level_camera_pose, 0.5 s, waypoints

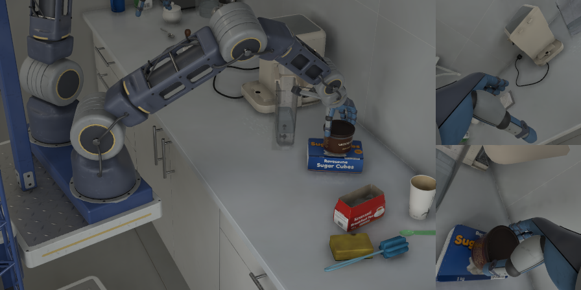R 313 955 1566, 1 100 -4, 61 3 79, 78, tips 17 2 105, 19 92 103, 3 93 105, -10 89 102. L -185 767 1911, 0 100 0, -84 0 -55, 81, tips 13 10 103, 18 -89 104, 3 -89 105, -11 -90 102. Camera 1067, 0 54 84, 100 0 0
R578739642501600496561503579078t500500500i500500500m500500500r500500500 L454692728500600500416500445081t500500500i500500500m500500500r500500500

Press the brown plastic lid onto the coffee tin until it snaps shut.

R578742641502600496561502579065t499511500i499504498m500506498r499505499 L454692728500600500417500445081
